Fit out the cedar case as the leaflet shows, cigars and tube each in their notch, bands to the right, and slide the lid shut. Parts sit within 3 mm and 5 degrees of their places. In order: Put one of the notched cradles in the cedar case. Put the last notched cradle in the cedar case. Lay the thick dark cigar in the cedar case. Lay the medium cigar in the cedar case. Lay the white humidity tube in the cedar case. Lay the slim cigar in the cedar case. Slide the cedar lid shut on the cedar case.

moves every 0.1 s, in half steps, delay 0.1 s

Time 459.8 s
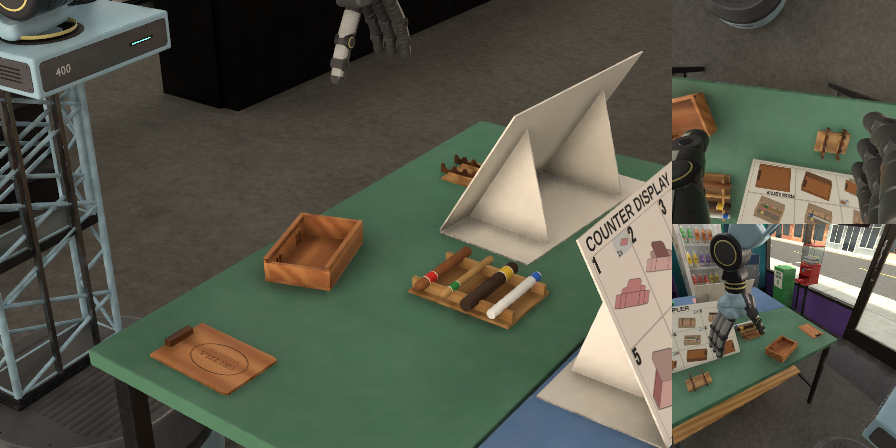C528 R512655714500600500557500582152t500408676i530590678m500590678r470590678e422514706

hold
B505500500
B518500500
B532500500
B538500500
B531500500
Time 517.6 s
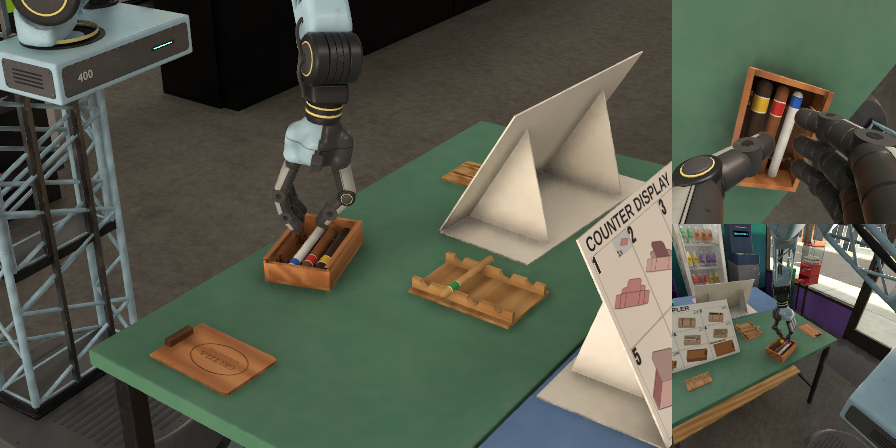C528 R487697634484599501401484503018t500478676i530519678m500519679r470519678e470546712

R550490404501406494500
R556490404502402494500
R563492417502400494500e479502420
R570492432504400494500e478506424
R580494457504400494500e480508432
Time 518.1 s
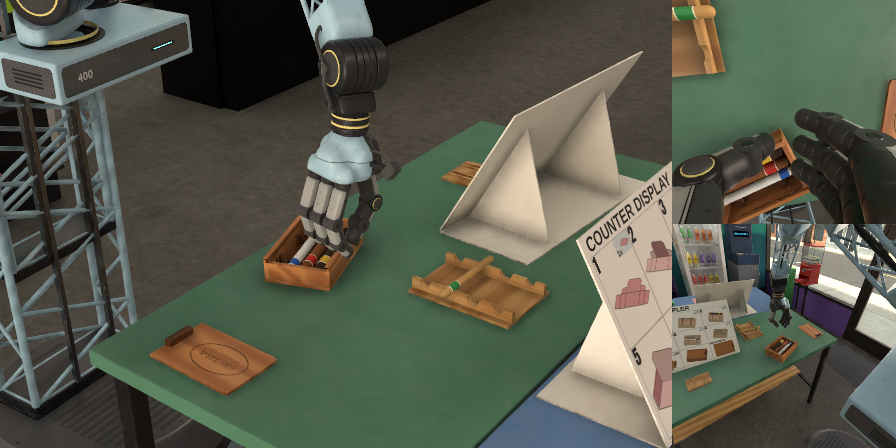C528 R503695609493600493440490421018t500478676i530519678m500519679r470519678e465547688

R589496473504400494500
R597498494506400497500
R603500511506400499500
R606502525506404499500
R606502533506408499500
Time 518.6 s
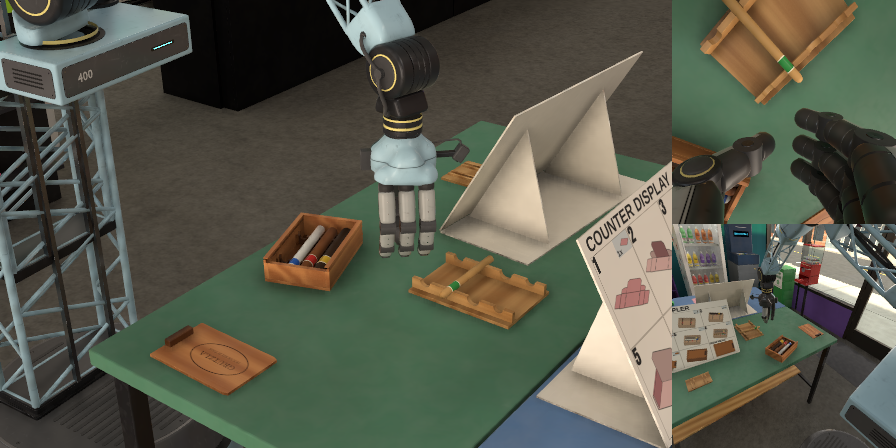C528 R526694607500600496517496402018t500478676i530519678m500519679r470519678e463552677

R596502532506418501500
R584506529504428500500
R566514524504444500500
R549522518502458500500
R527530510500476500500
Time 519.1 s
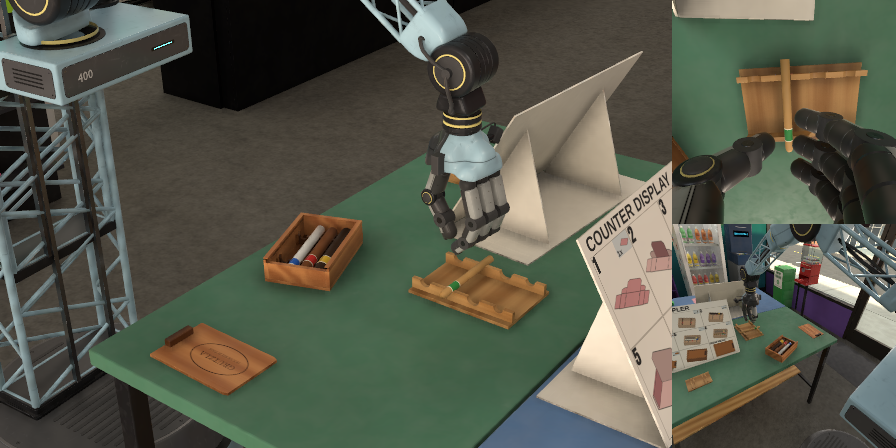C528 R549697615500600500575500434018t500478676i530519678m500519679r470519678e468566670

R512530505500490500500
R502518500
hold
hold
hold
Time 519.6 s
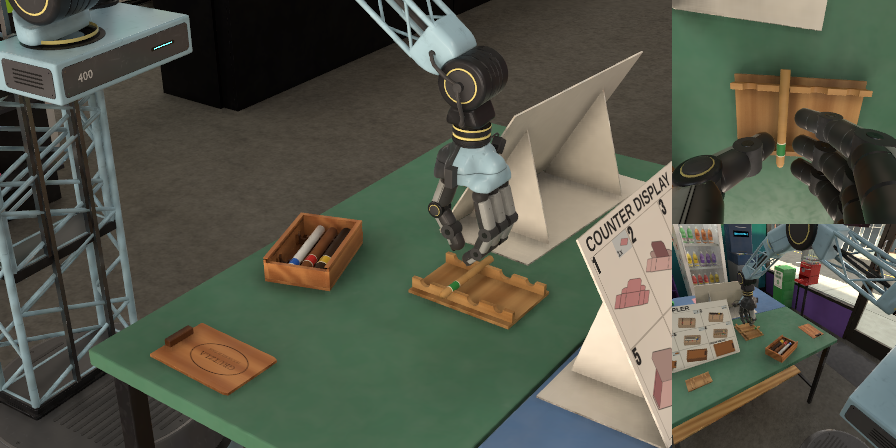C528 R550701615500600500578500438018t500478676i530519678m500519679r470519678e469569669

R500512500
R500524500
R500536500
R500538500
R500538500
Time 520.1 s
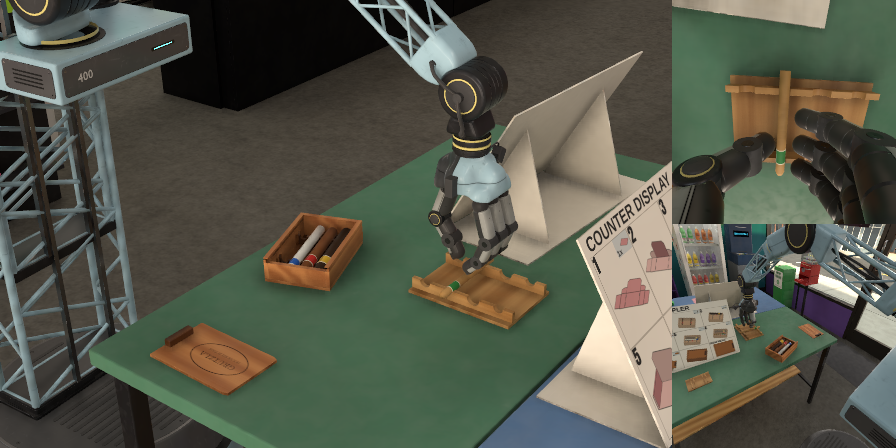C528 R550707615500600500578500437018t500478676i530519678m500519679r470519678e471573668

R500534500
R500528500
R498526502
R500516500
hold
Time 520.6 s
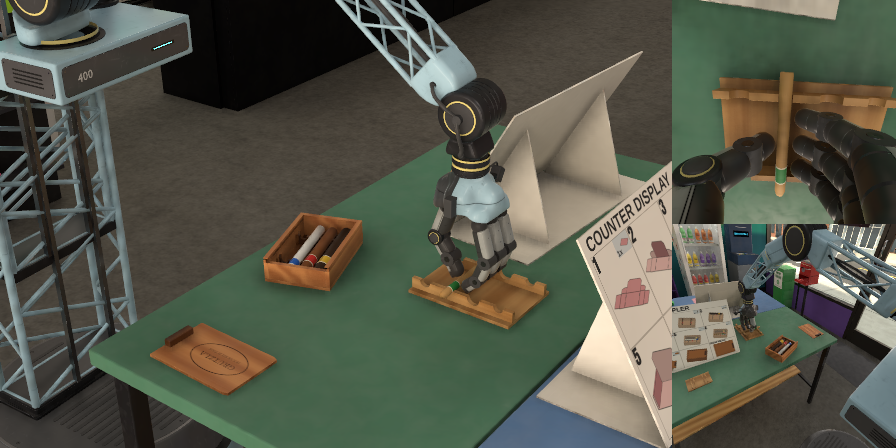C528 R550714616500600500578500437018t500478676i530519678m500519679r470519678e472577668

hold
Rt500502500i500498500m500497500r500498500
Rt500505500i500494500m500494500r500494500
hold
Rt500505500i500494500m500494500r500494500
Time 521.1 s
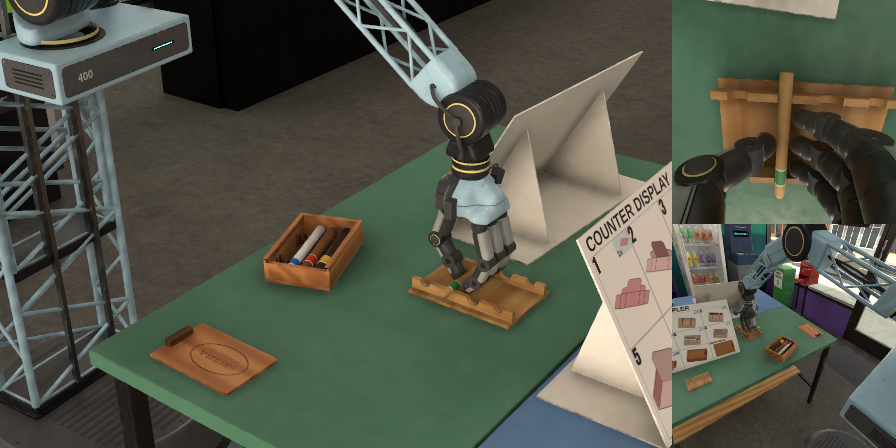C528 R550715615500600500578500437012t500481676i530516678m500516679r470516678e472578668

Rt500499500i500494500m500497500r500494500
Rt500504499i500497499m500497499r500498499
Rt500511495i500495497m500494497r500495497
Rt500518492i500493496m500492496r500493496
Rt500518491i500492496m500492496r500492496
Rt500518493m500491497
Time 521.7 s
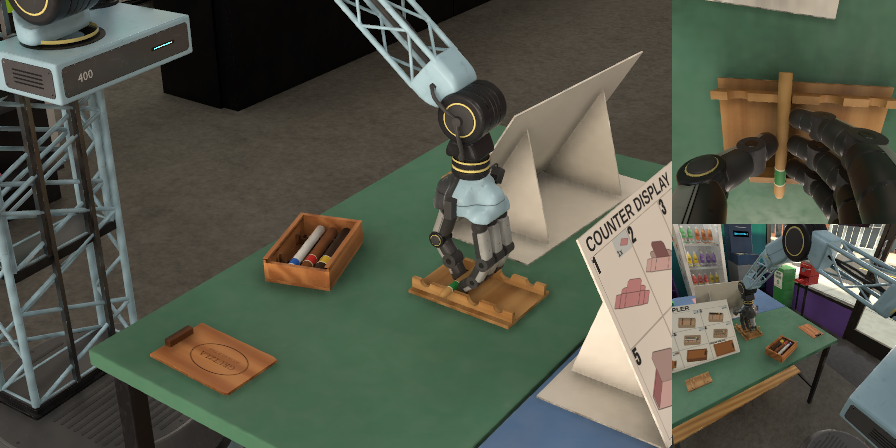C528 R550715615500600500578500437007t500483675i530513678m500513678r470513678e472578668

Rt500517493i500491497
hold
Rm500490496r500491497
R500498500
R500484500
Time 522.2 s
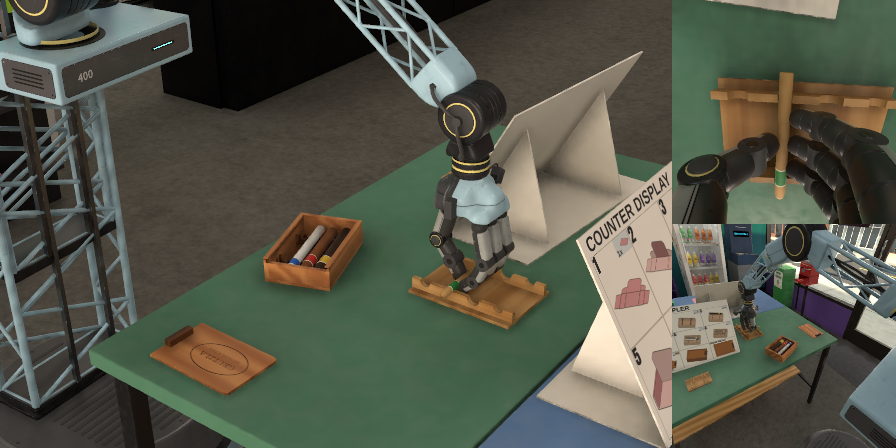C528 R550714615500600500578500437007t500483675i530513678m500513678r470513678e472578668

R498468500
R494450498
R485444491500498500500
R456452472502496500500
R424470453502494502500
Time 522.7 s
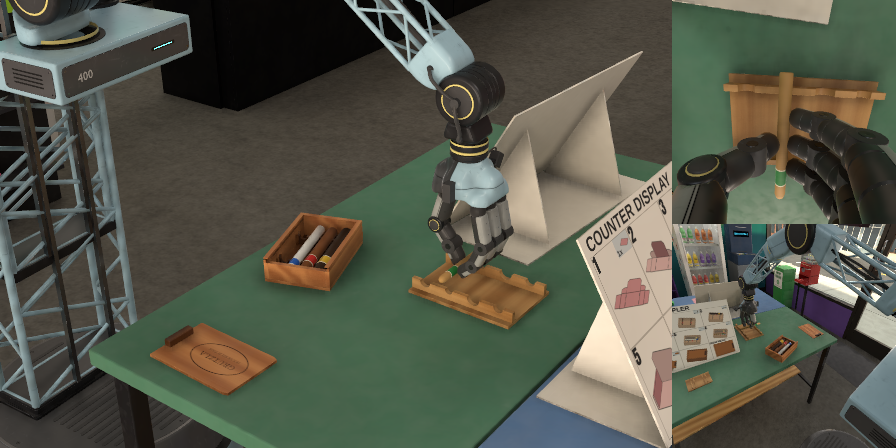C528 R549706615500600500578500438007t500483675i530513678m500513678r470513678e470571668

R399484437502492502500
R393490433502490502500
R387490432502490504500
R385490434502490504500
R382490448502490504500
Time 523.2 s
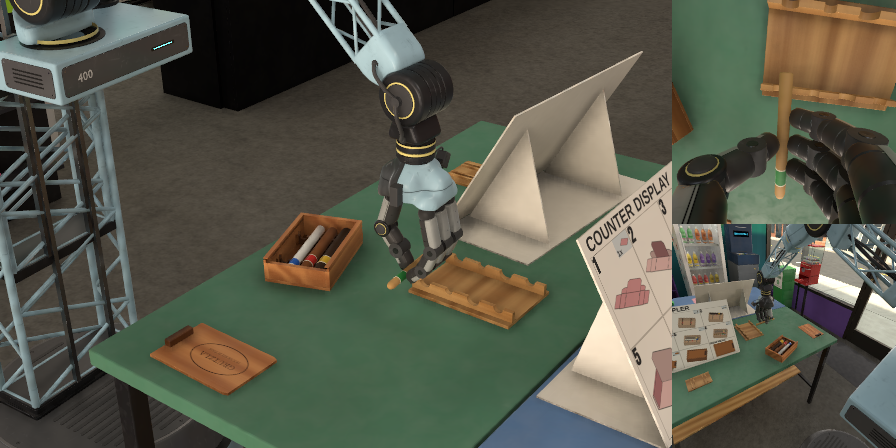C528 R522700598499600501583502445007t500483675i530513678m500513678r470513678e454557656

R380490470504488504500
R387486512504486504500
R397486556502484504500
R424486594502486504500e476430546
R448488614502488504500
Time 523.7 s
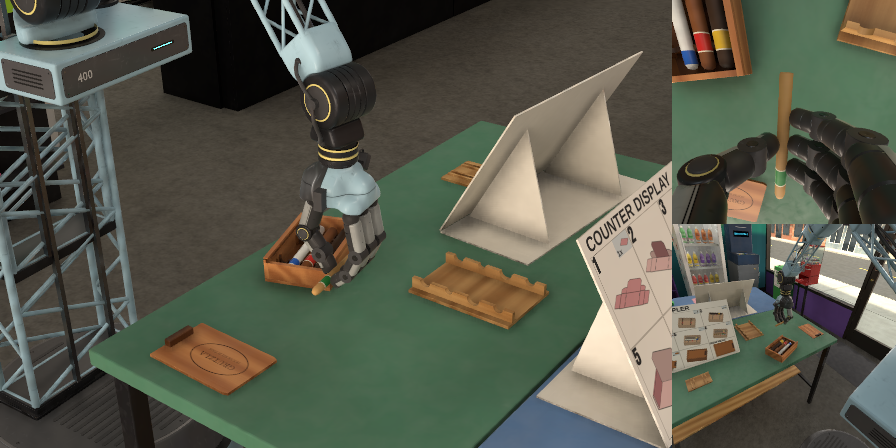C528 R493697600496600502589504455007t500483675i530513678m500513678r470513678e441541657

R467492624501490506500
R475492628502490504500
R479492627502490504500
R482494621502492504500
R486506599502494504500
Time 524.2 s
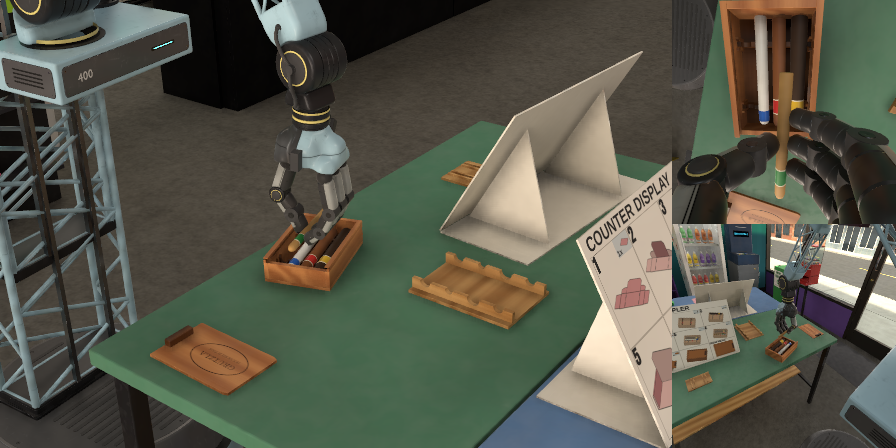C528 R485695629494600502593506463007t500483675i530513678m500513678r470513678e440531670

R488518575502494502500
R492526544
R496526518
R500518504
R500508500502500500500
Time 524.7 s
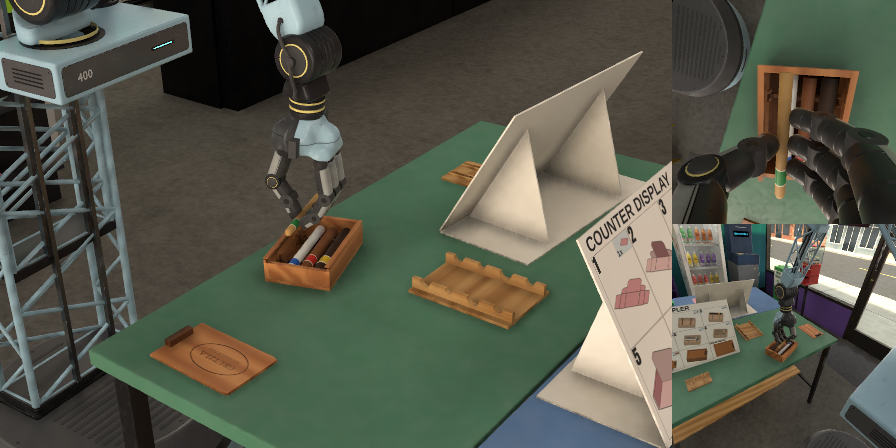C528 R483700646492600502594508467007t500483675i530513678m500513678r470513678e444529677

hold
hold
R497510492
R493522485500502500500
R495534488
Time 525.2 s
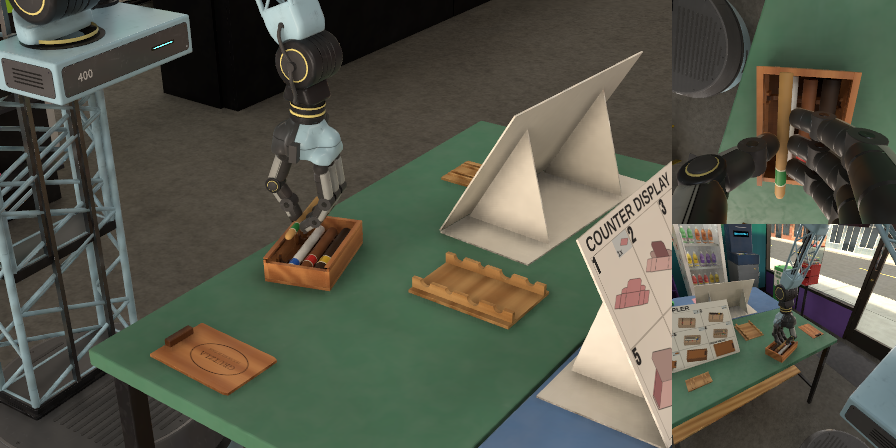C528 R483701646492600503594508467007t500483675i530513678m500513678r470513678e444530676

R498538496
R500534502
R500524500500500500500
R498512500
R500504500
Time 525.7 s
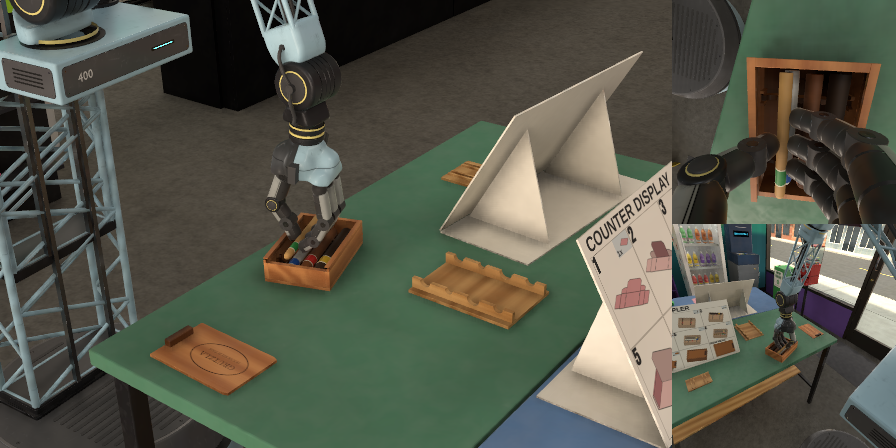C528 R482710644492600503594509466007t500483675i530513678m500513678r470513678e448536672

hold
hold
R500496500t500512495i500493497m500493497r500493497
R500492500t500504499i500498499m500497499r500498499
Rt500499500i500501500m500501500r500501500
R500496500
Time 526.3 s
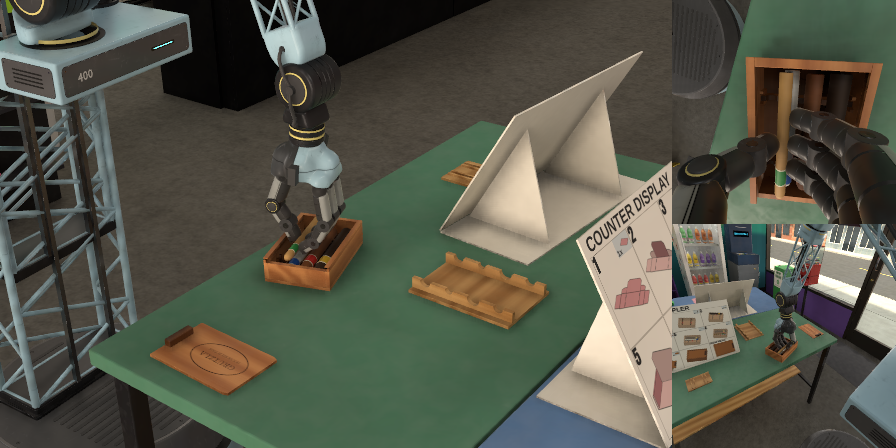C528 R482709644492600503594509466007t500483676i530513678m500513678r470513678e447536672

R500488500i500501500m500501500r500501500
R500474500t500499500i500501500m500501500r500501500
R498462500t500498500i500502500m500502500r500502500
R498456500500500498500
R498450500499500494500r500502500
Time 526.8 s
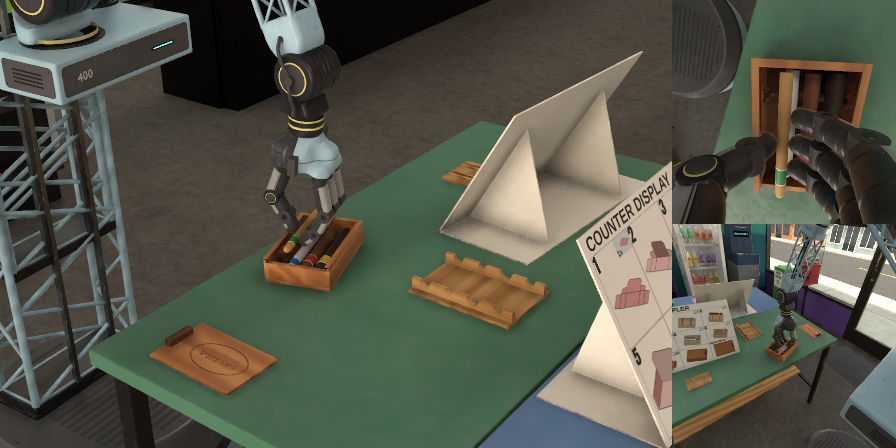C528 R482704644492600503594508466012t500480676i530516679m500516679r470516678e445533674

R498450502495500490500t500500499i500502500m500502500
R498458502495500490500t500501500
R500472500497500492500m500501499
R500486498
hold
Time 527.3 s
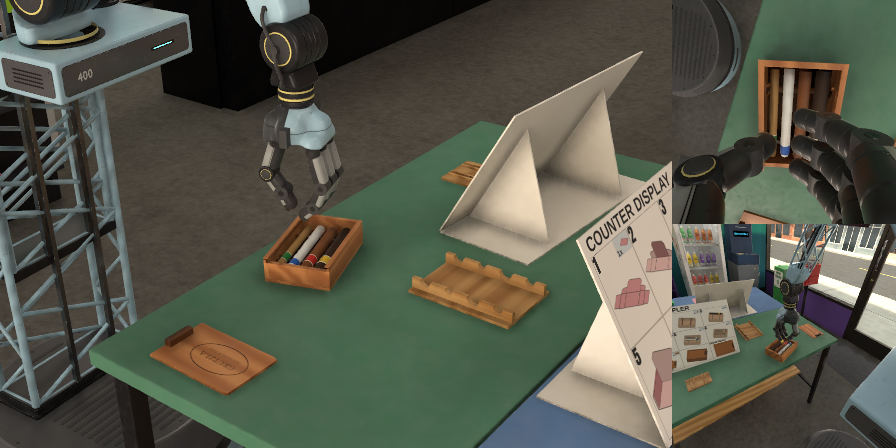C528 R482693644500600500594500466014t500480676i530518679m500518679r470517678e436523678

hold
hold
Rt500499500r500501500
Rt500489504i500516504m500511504r500516504
Rt500469508i500552505m500534507r500553505
Rt500442504i500583492m500557503r500583492
